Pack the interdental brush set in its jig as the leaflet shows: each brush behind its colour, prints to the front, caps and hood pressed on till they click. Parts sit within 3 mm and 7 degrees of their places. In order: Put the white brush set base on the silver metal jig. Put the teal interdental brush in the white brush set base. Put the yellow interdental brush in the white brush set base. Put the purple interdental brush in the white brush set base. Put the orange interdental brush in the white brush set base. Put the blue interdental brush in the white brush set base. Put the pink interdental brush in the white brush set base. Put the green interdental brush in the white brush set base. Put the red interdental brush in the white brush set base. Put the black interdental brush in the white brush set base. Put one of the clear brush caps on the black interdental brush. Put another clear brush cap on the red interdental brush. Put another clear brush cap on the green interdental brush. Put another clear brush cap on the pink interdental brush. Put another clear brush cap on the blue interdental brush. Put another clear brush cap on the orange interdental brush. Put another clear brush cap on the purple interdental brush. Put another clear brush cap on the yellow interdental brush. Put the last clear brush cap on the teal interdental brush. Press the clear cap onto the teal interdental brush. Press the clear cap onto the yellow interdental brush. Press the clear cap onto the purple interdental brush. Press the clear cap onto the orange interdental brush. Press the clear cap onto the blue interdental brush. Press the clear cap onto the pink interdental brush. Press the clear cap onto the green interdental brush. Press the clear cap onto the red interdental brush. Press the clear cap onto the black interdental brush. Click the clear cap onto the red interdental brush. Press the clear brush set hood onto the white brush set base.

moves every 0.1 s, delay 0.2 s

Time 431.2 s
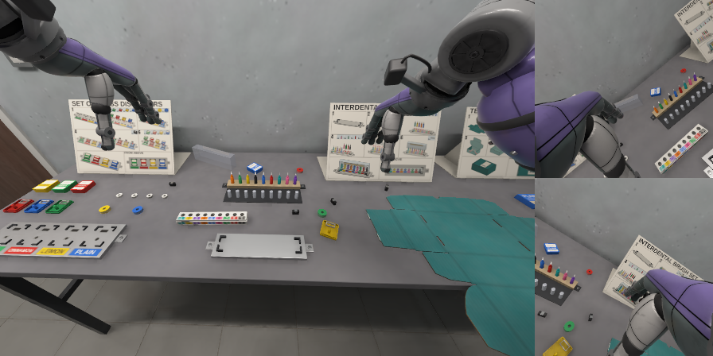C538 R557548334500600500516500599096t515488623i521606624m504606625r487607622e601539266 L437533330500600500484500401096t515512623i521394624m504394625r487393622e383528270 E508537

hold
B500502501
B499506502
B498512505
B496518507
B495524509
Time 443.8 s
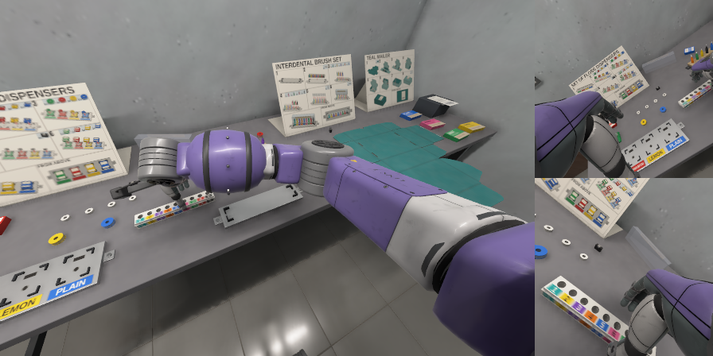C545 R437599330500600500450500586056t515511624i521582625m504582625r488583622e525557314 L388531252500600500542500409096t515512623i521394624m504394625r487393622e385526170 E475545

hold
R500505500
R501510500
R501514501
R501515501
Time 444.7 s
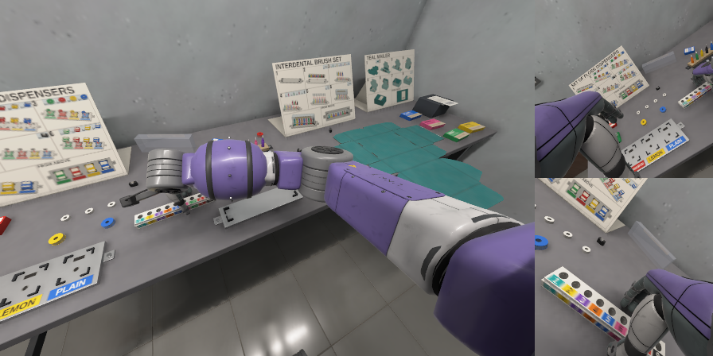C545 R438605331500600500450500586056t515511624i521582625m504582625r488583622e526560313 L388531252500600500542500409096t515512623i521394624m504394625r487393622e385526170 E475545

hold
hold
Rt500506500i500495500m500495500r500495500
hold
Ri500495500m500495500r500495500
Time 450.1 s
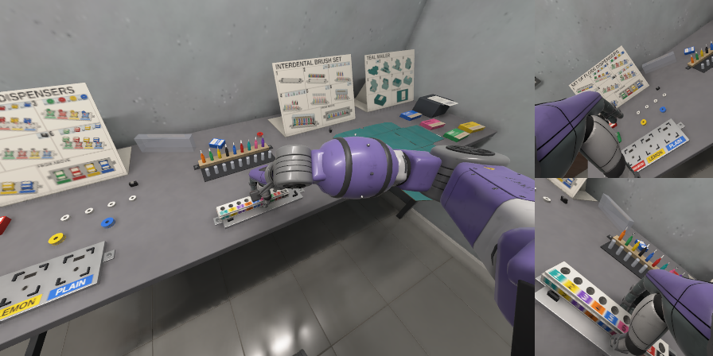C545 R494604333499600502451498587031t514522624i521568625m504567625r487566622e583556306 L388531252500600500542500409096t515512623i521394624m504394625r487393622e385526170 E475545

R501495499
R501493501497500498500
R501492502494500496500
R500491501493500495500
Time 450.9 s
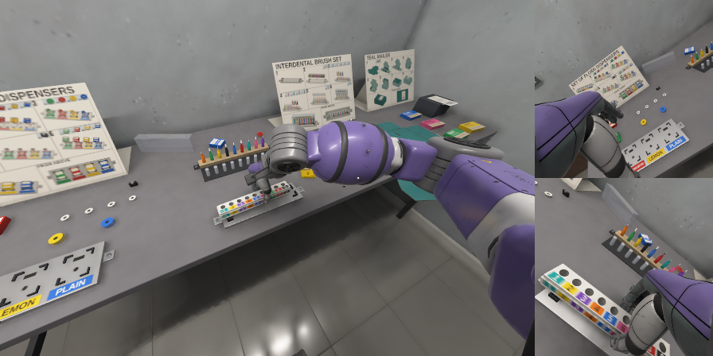C545 R495599333506599491451511587031t514521624i521568625m504567625r487566622e580553308 L388531252500600500542500409096t515512623i521394624m504394625r487393622e385526170 E475545

R500503500500501499500
R500506500500502498500e497499502
R499507500
R499505500
R498503499
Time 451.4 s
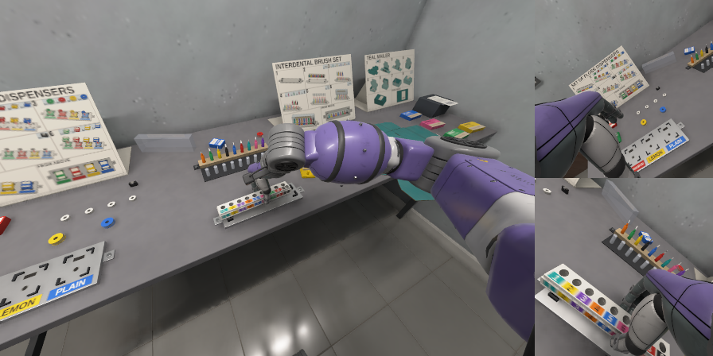C545 R495600333507599490453512587031t514521624i521568625m504567625r487566622e579553309 L388531252500600500542500409096t515512623i521394624m504394625r487393622e385526170 E475545

R497502498500500501500
R497502499
R499502500499500502500
R499501503
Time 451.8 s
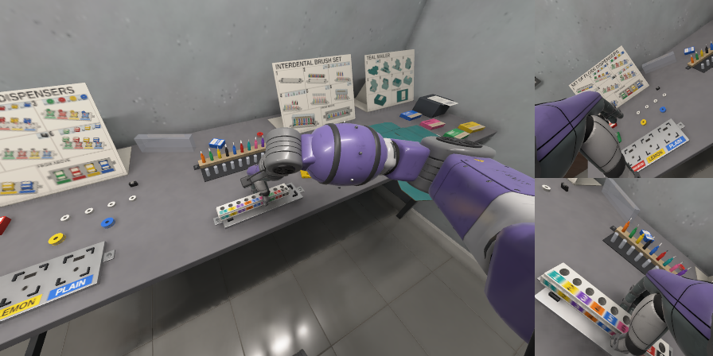C545 R494602332507599490453512587031t514521624i521568625m504567625r487566622e578554309 L388531252500600500542500409096t515512623i521394624m504394625r487393622e385526170 E475545

R499501506
R499501504504500502500t502518496
R501501500507500503500
R503502496508501503500
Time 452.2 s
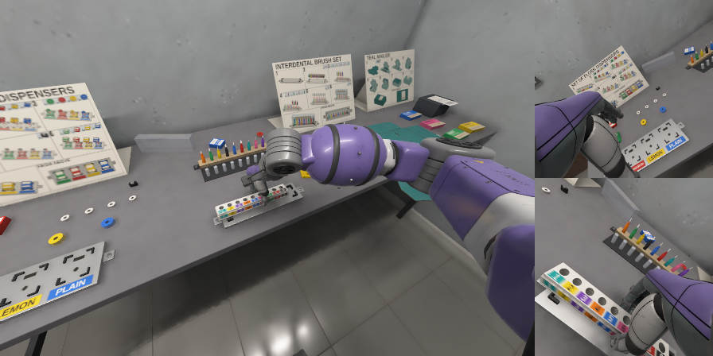C545 R493603334505599489453512587031t514521624i521568625m504567625r487566622e578554309 L388531252500600500542500409096t515512623i521394624m504394625r487393622e385526170 E475545

R503503496507500503500
R502504497504500502500
hold
R500503499500500500500
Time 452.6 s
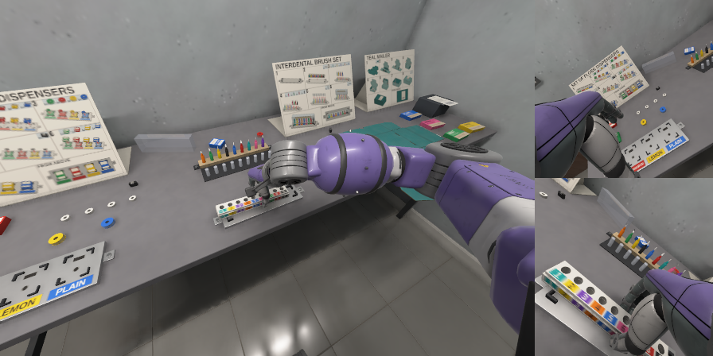C545 R494603333501600500453500588031t515521624i521568625m504567625r487565622e581555307 L388531252500600500542500409096t515512623i521394624m504394625r487393622e385526170 E475545

hold
hold
R500499499
R500495499
R500492500497500498500
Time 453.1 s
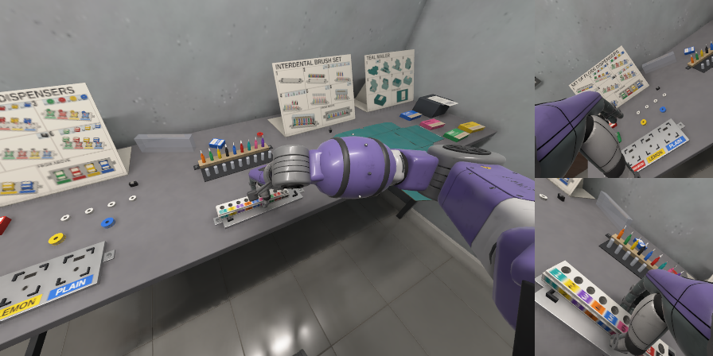C545 R494604333500600502453498588031t515521624i521568625m504567625r487565622e582556306 L388531252500600500542500409096t515512623i521394624m504394625r487393622e385526170 E475545

R501491501494500495500t500519496m500498500
R501491501493500495500
R501492501493500496500
R500495501496500497500
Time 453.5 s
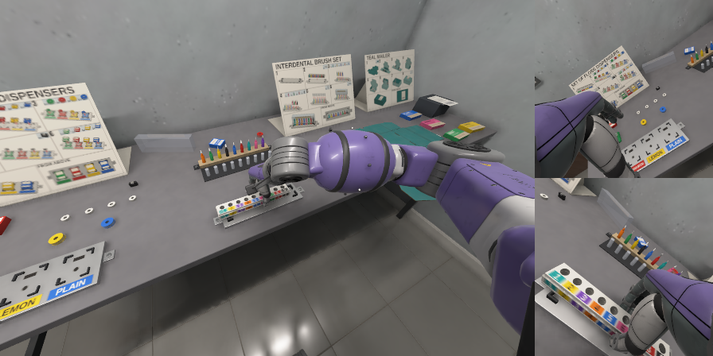C545 R494601333503600497453504588031t515521624i521568625m504567625r487565622e581554308 L388531252500600500542500409096t515512623i521394624m504394625r487393622e385526170 E475545

hold
R500500500
hold
hold
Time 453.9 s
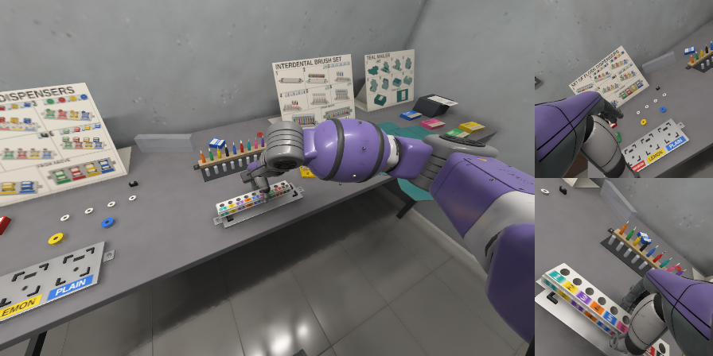C545 R495599333507599491453512588031t515521625i521568625m504567626r487565622e578553309 L388531252500600500542500409096t515512623i521394624m504394625r487393622e385526170 E475545

R500504499499499500500
R501508499499498500500
R501509500500498500500
R500506500
R498503499
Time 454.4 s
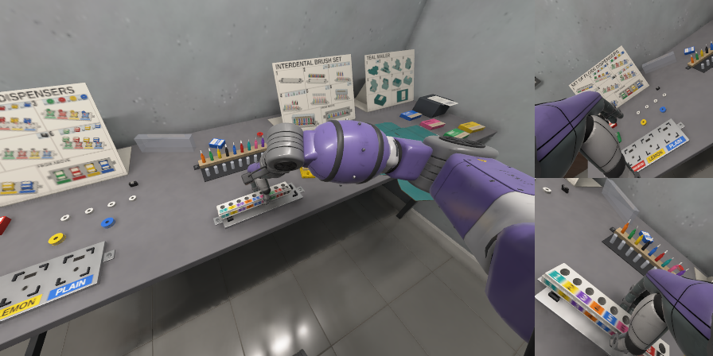C545 R495600333507599490452512587031t515521625i521568625m504567626r487565622e579553309 L388531252500600500542500409096t515512623i521394624m504394625r487393622e385526170 E475545

R496502498500500501500
R497502499499500502500
R499502500
R499501504
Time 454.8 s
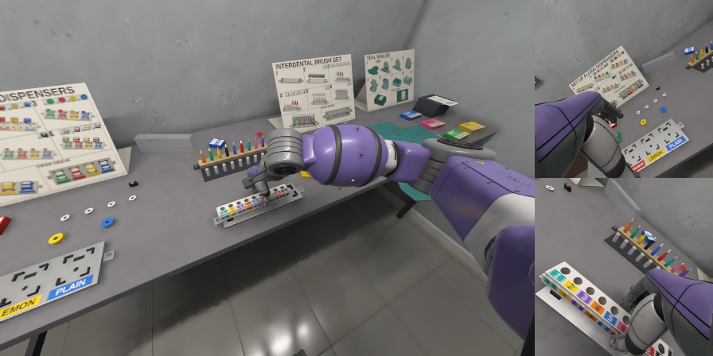C545 R494602332507599490451512586031t515521625i521568625m504567626r487565622e579554309 L388531252500600500542500409096t515512623i521394624m504394625r487393622e385526170 E475545

R498500506500500501500t499518495e499498501
R499500503503500502500e504498499
R502502499507500503500e507500496
R503503497508500504500
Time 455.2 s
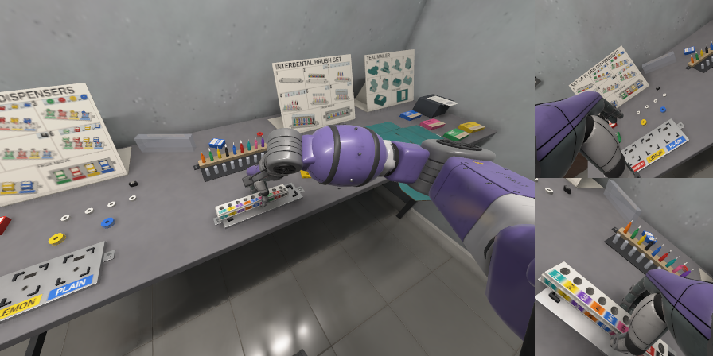C545 R493603334505599490451512586031t514521624i521568625m504567626r487565622e579554309 L388531252500600500542500409096t515512623i521394624m504394625r487393622e385526170 E475545

R503504496507500503500
R502503497505500502500
R501503498
hold
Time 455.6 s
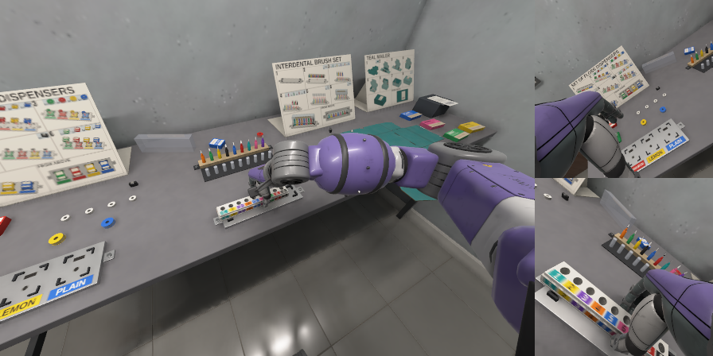C545 R494604333500600500451500587031t514521624i521568625m504567626r487566622e582555307 L388531252500600500542500409096t515512623i521394624m504394625r487393622e385526170 E475545

hold
R501499499
R501495499499500499500
R501493501496500497500
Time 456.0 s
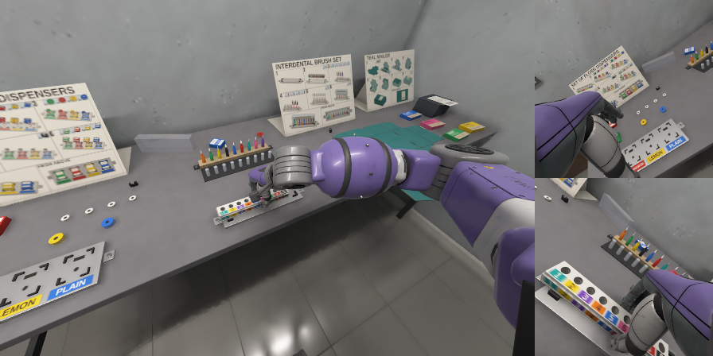C545 R494604333499600502451498587031t514522624i521568625m504568626r487566622e583555306 L388531252500600500542500409096t515512623i521394624m504394625r487393622e385526170 E475545

R500492501494500496500t501518496r501495498
R500491501493500495500
R501492501493500495500
R500495501
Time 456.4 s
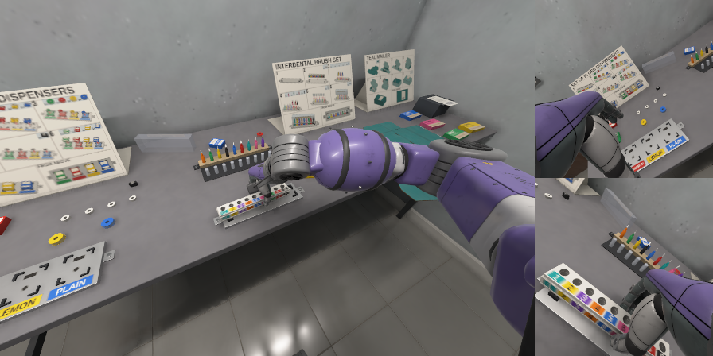C545 R495601333504600496451506587031t514521624i521568625m504568626r487566622e581554307 L388531252500600500542500409096t515512623i521394624m504394625r487393622e385526170 E475545

hold
R500499500
hold
R501500500
R506500502
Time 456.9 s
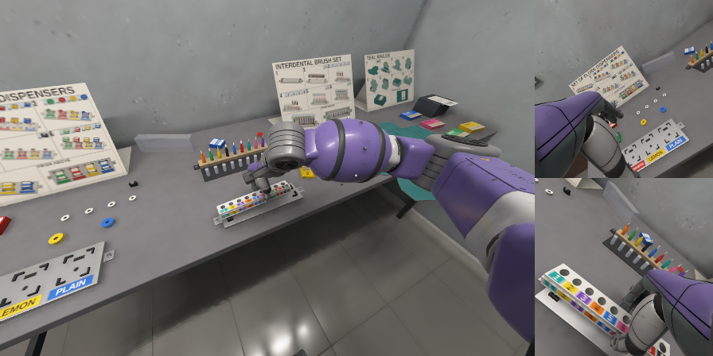C545 R495599333507599491451512586031t514521624i521568625m504567626r488565622e579553309 L388531252500600500542500409096t515512623i521394624m504394625r487393622e385526170 E475545

R511499505500500501500
R512499506
R511499505
R507500503500501500500r500497499
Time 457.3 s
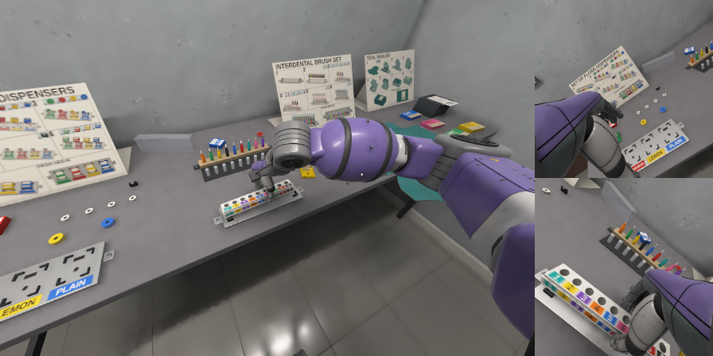C545 R498599334506599491451511586031t514521624i521568625m504567626r488565622e582552308 L388531252500600500542500409096t515512623i521394624m504394625r487393622e385526170 E475545

hold
hold
hold
R499504500
R499508500
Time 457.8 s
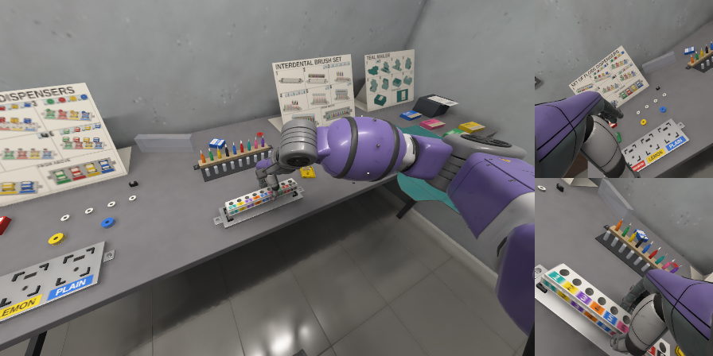C545 R500599335506599491452511587031t514521624i521568625m504568626r487566622e584551307 L388531252500600500542500409096t515512623i521394624m504394625r487393622e385526170 E475545

R500508500
R500505500
R498503499
R496502498
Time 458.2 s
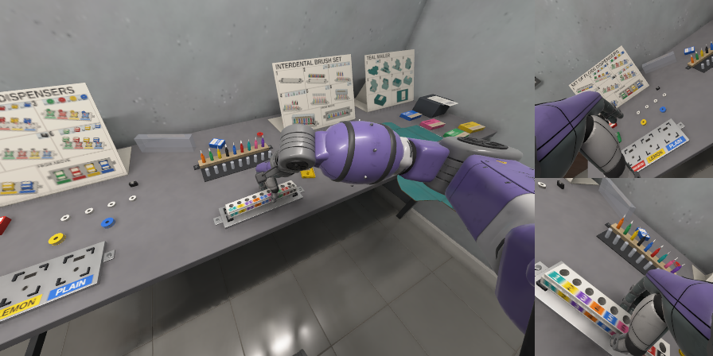C545 R500602335506599491452511587031t514521624i521568625m504568626r487566622e584552306 L388531252500600500542500409096t515512623i521394624m504394625r487393622e385526170 E475545

R497502499500500501500
R499502500499500502500
R498501503499501502500
R497500505500501501500
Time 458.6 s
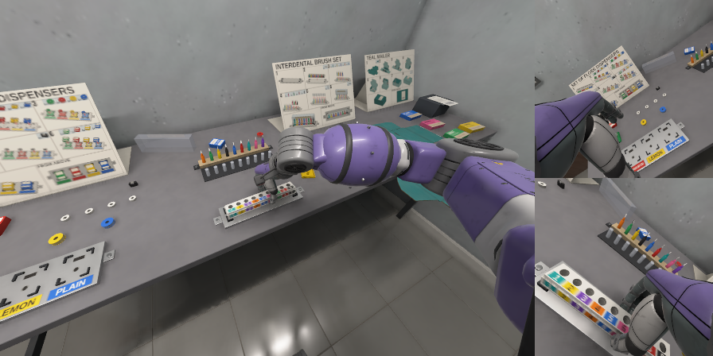C545 R499603335505599491452511587031t514521624i521568625m504568626r487566622e583553306 L388531252500600500542500409096t515512623i521394624m504394625r487393622e385526170 E475545

R498500503504501502500
R500501500507500504500e507499496
R501503498508500504500
R502503498508499503500
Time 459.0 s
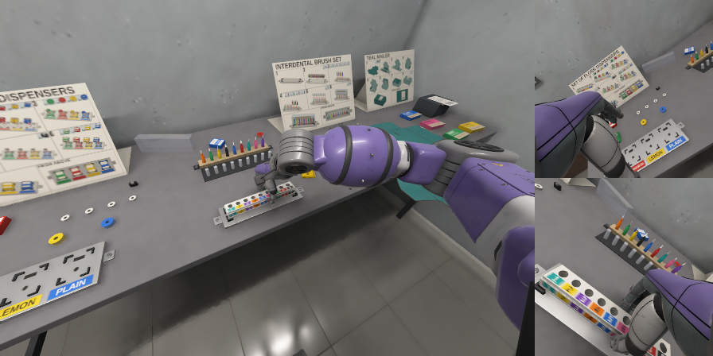C545 R499603336503600493453507588032t514520624i521567625m504567625r487565621e584553306 L388531252500600500542500409096t515512623i521394624m504394625r487393622e385526170 E475545

R501503498505499502500
R501502499
hold
R500501499
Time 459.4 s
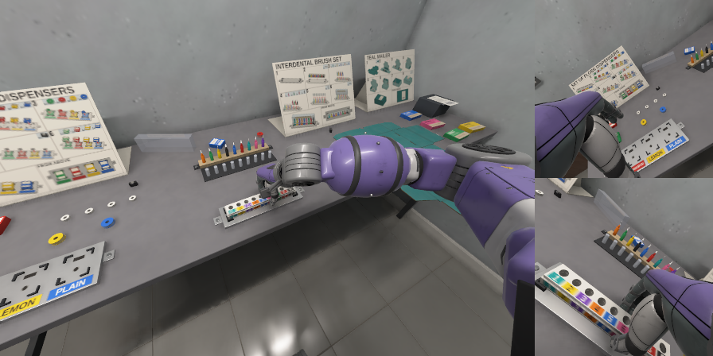C545 R499604335499600502452498588032t514521624i521567625m504567625r487565621e587554304 L388531252500600500542500409096t515512623i521394624m504394625r487393622e385526170 E475545

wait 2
R500500500t501514497i500492498r500498499
R500499500t500505500i500497500m500499500r500499500
Rt500499500i500501500m500501500r500501500
R500497500t500499500i500501500r500501500
R500493500t500498500i500502500m500502500r500502500
R500487500t500498500i500502500m500503500r500503500
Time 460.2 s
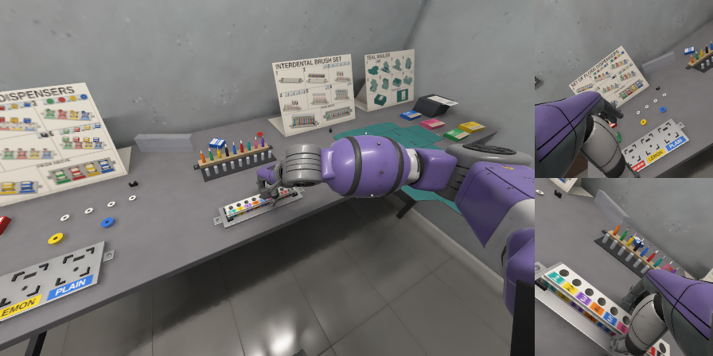C545 R499604335499600502452498588033t514520625i521568626m504568626r487566622e587554304 L388531252500600500542500409096t515512623i521394624m504394625r487393622e385526170 E475545

R500479500t500495500i500507500m500507500r500507500
R500475500t500491500i500512500m500513500r500513500
R500479500t501493500r500513500
R500485500t501497500
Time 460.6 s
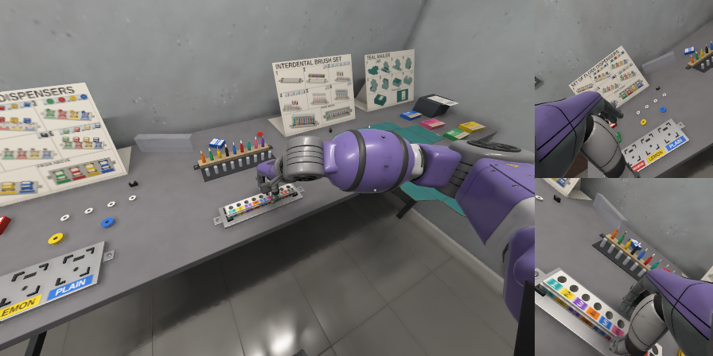C545 R499599335499600502452498588040t514517624i521572626m504571626r487570622e587552304 L388531252500600500542500409096t515512623i521394624m504394625r487393622e385526170 E475545

R500492500
hold
hold
hold
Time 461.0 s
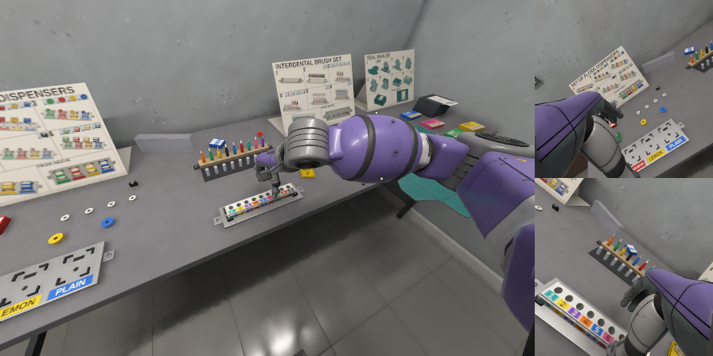C545 R499592335499600502452498588056t515511624i521582626m504582626r487583622e587549305 L388531252500600500542500409096t515512623i521394624m504394625r487393622e385526170 E475545

Ri500502500m500499499
Rt500495501i499507501m501489496r500494499
Rt500486500i497516500m501470479r501473488
Rt500480499i495519498m502465461r502462469
Rt500482498i495516497m502475457r503466455
Ri497508498m501491475r502484459
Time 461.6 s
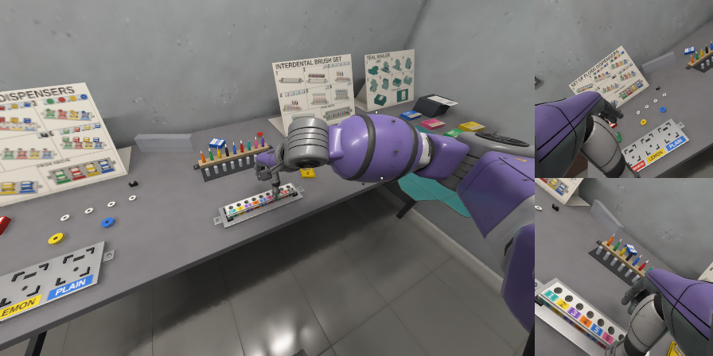C545 R499592335499600502452498588059t515505625i520590627m504568619r487573619e587549305 L388531252500600500542500409096t515512623i521394624m504394625r487393622e385526170 E475545

Rm500497490r501496476
Rm500500495
Rr500501497
R500495500t500510501i500495501
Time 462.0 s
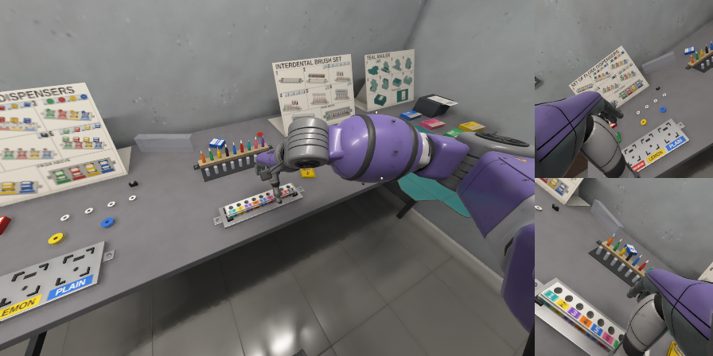C545 R499592335499600502452498588072t515488623i515606624m506543579r490540569e587549305 L388531252500600500542500409096t515512623i521394624m504394625r487393622e385526170 E475545

R500487500t500516502i500490502
R499480504t500515501i500488501
R497474509t500512500i500487500e496488506
R494477521t500511500i500489500e491489508
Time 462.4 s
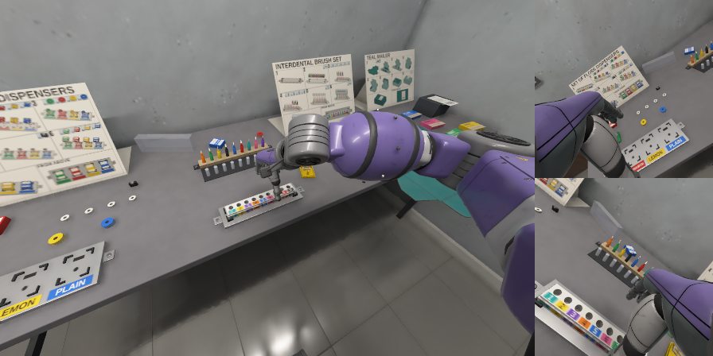C545 R499589335499600502452498588060t515497624i515600625m506544574r490541566e587549305 L388531252500600500542500409096t515512623i521394624m504394625r487393622e385526170 E475545

R489488537500501500500t500513500i500488500e483496511
R485498547499502500500t500512500i500488500e476501513
R485501549499502500500t500510500i500488500
R485500550500502500500t500508500i500488500
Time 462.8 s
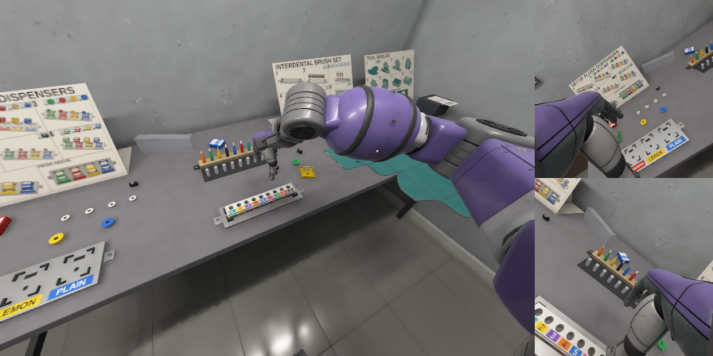C545 R497581344499600502452498588037t515512625i515584625m506544574r490541566e583545309 L388531252500600500542500409096t515512623i521394624m504394625r487393622e385526170 E475545

R485500550501502500500t500498500i500499500
R484500551501502500500t500504499i500494499m500500499r500500499
R485501551500503500500t500501500i500497500m501500500r500499500
R485504550t500505500i500495500m500500501e461495510
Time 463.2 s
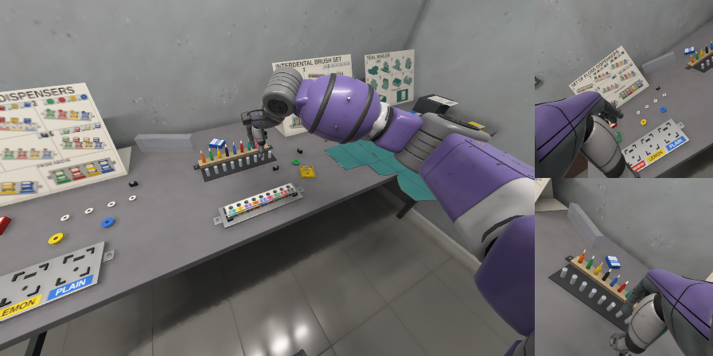C545 R490581365499600500455500589021t515522625i515571626m506543574r490541566e571546315 L388531252500600500542500409096t515512623i521394624m504394625r487393622e385526170 E475545

R485509549501502500500t500501500i500499500m500500501e458494508
R487518545t501509498i501492498m500500499r500501499
R489529536501501500500t500502500i500499500m500500499r500501500
R493534524t500504499i500496499
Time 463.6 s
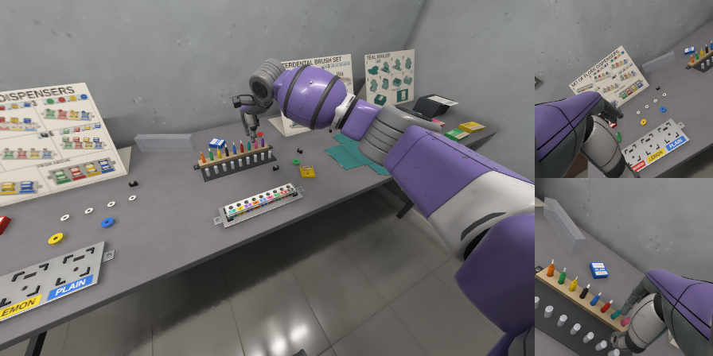C545 R484583387499600499458501591017t515524624i515568625m506543575r490540566e554544319 L388531252500600500542500409096t515512623i521394624m504394625r487393622e385526170 E475545

R497532512t500508498i500492498m500500497r500500498
R500527504t499498501i499502501m500500501r500499500
R501519501
R500512500
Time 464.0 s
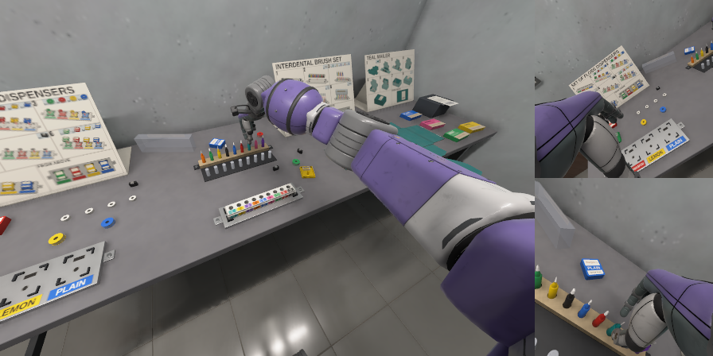C545 R481595397499600498458501591008t515530623i516562624m506543573r490541565e540547319 L388531252500600500542500409096t515512623i521394624m504394625r487393622e385526170 E475545

Rt500498500i500502500
hold
hold
hold
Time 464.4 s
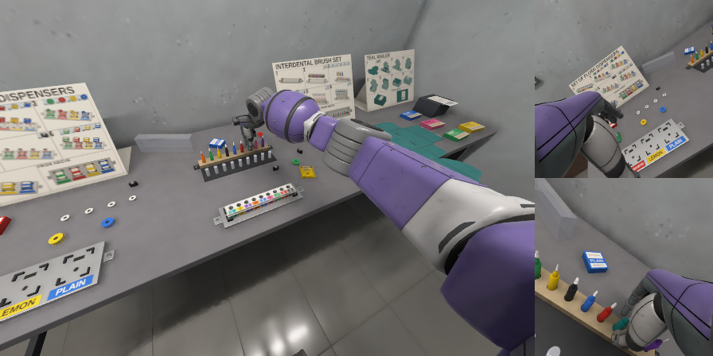C545 R481601398499600499458500591014t514527625i515567626m506543574r490540566e539550318 L388531252500600500542500409096t515512623i521394624m504394625r487393622e385526170 E475545

Rt500505500i500495500
hold
R500500501t500505500i500495500
Rt500504500i500495500
R500500500t500504500i500495500
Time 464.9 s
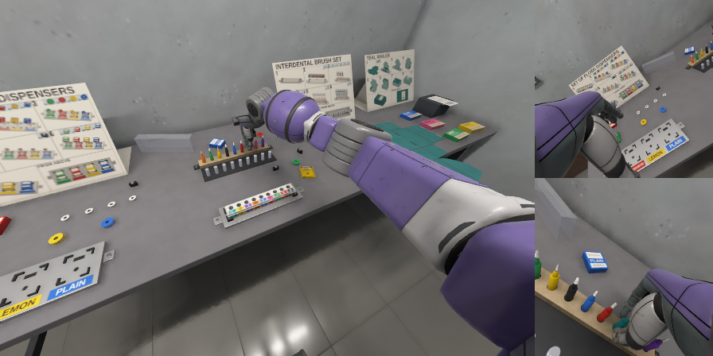C545 R481601398499600500458500591008t515531624i515563625m506543574r490540566e539550318 L388531252500600500542500409096t515512623i521394624m504394625r487393622e385526170 E475545

Rt500504500i500495500
Rt500504500i501494500
Rt501503499i501496499
Rt501507498i501492497m500500498r500501498
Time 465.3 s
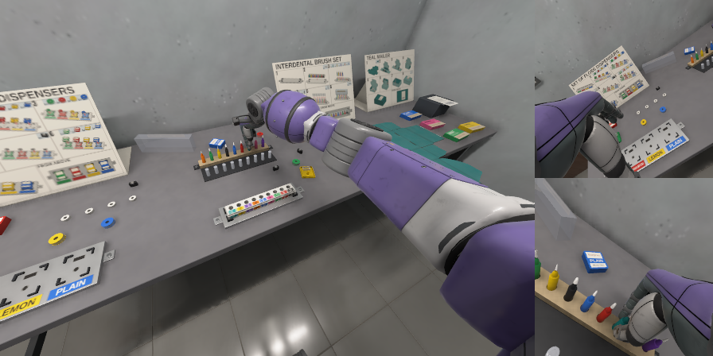C545 R481601398499600500458500591002t515534625i516558626m506543574r490540566e539550318 L388531252500600500542500409096t515512623i521394624m504394625r487393622e385526170 E475545

Rt502512496i502488495m500500497r500500497
R500497500t501513495m500500497r500500497
R500491500t501515495i502487495m500500497r500500497
R500481499m500500497r500500497
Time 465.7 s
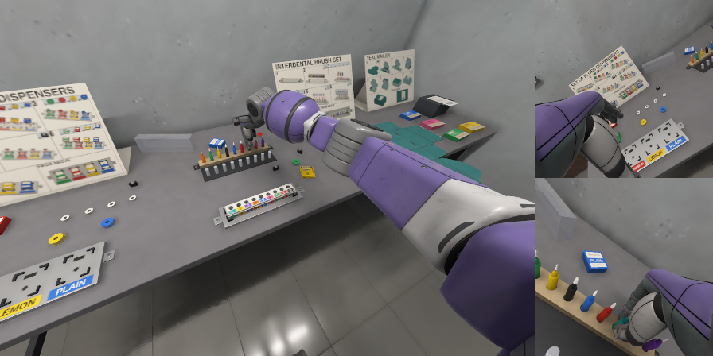C545 R481601398500600500458500591000t515535624i516556625m506543572r490540563e539550318 L388531252500600500542500409096t515512623i521394624m504394625r487393622e385526170 E475545

R499471497m500500497r500500497
R498467487i502486495m500500497r500501497
R497470471m500500497r500501497e527491502
R497477458m500500497
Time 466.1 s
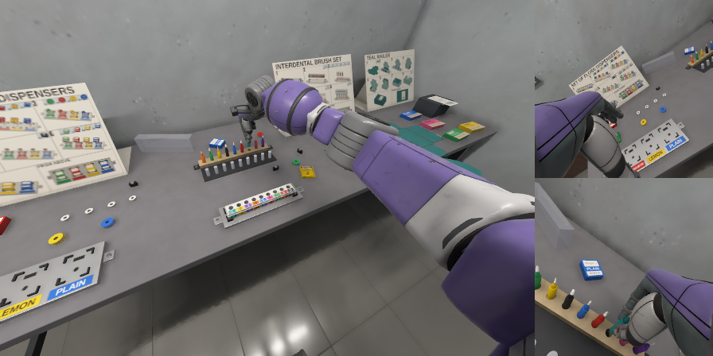C545 R481591397499600500458500591000t514535624i516556625m507544569r490540560e541547319 L388531252500600500542500409096t515512623i521394624m504394625r487393622e385526170 E475545

R496487450500500500500t502515495m500500497r500501498
R495495448501500500500
R494499447501500500500m500501497r500501499
R495501447
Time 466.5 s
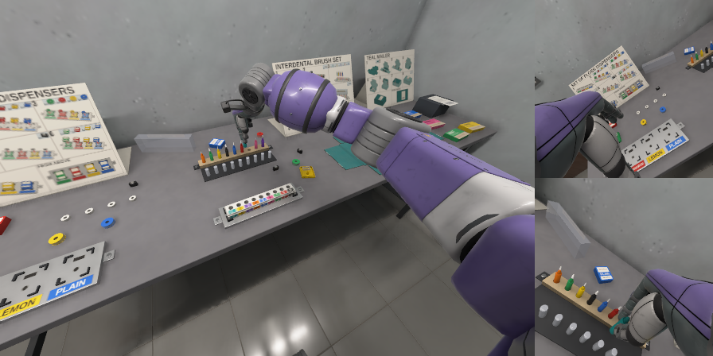C545 R479583379499600501458498591000t514535624i516556626m507544565r490542557e553545319 L388531252500600500542500409096t515512623i521394624m504394625r487393622e385526170 E475545

R495501447500500500500e512503497
R495501446501500501500e508502498
R495501448
R494503447500500500500
